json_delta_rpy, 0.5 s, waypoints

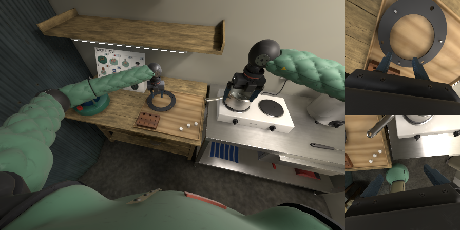R 587 -260 1124, 0 0 -100, 0 -100 0, 110. L 791 175 898, -1 0 -100, 12 -99 0, 54. Base. Camera 138 5 1557, 60 5 -80, 9 -100 0

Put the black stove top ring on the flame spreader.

{"right": {"position": {"x": 0.0, "y": -0.8, "z": -0.5}}, "left": {"position": {"x": 43.1, "y": -115.6, "z": -43.4}, "rotation": {"roll": 0.0, "pitch": -0.4, "yaw": -3.4}}}
